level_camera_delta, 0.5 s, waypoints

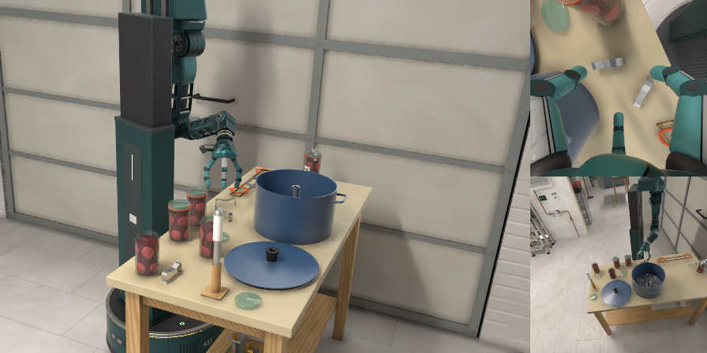R -107 682 1829, 2 95 -32, -9 32 94, 99, tips 0 -58 153, 50 29 153, -50 29 153. Base. Camera 793, 2 33 94, 100 -7 0

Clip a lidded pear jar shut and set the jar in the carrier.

R517525528493477497501t500500500i500501500m500500500 B500500500
